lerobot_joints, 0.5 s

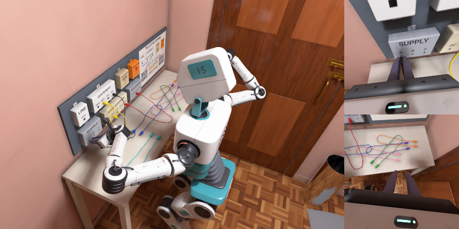R joints 97 133 -50 125 -71 99 12, 201 -530 230, 48 -13 -87, -26 -97 0, 31. L joints 114 57 -115 125 -135 64 84, 569 237 124, 79 2 -62, 2 -100 0, 12. Torso joints 246. Base. Camera -147 877 1117, 29 -70 -66, -90 -43 6
{"right_j1.pos": 96.7, "right_j2.pos": 133.5, "right_j3.pos": -49.5, "right_j4.pos": 125.3, "right_j5.pos": -71.1, "right_j6.pos": 99.4, "right_j7.pos": 11.6, "right_grip.pos": 24, "left_j1.pos": 114.2, "left_j2.pos": 56.8, "left_j3.pos": -115.3, "left_j4.pos": 125.3, "left_j5.pos": -135.1, "left_j6.pos": 64.3, "left_j7.pos": 84.3, "left_grip.pos": 9, "t1.pos": 246.3, "forward.pos": 0.0, "left.pos": 0.0, "turn_left.pos": 0.0}

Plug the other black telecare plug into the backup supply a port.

{"right_j1.pos": 96.6, "right_j2.pos": 133.4, "right_j3.pos": -49.6, "right_j4.pos": 125.3, "right_j5.pos": -71.2, "right_j6.pos": 99.3, "right_j7.pos": 11.7, "right_grip.pos": 24, "left_j1.pos": 113.9, "left_j2.pos": 56.3, "left_j3.pos": -115.1, "left_j4.pos": 123.7, "left_j5.pos": -134.8, "left_j6.pos": 63.5, "left_j7.pos": 83.5, "left_grip.pos": 0, "t1.pos": 246.4, "forward.pos": 0.1, "left.pos": 0.0, "turn_left.pos": 0.0}
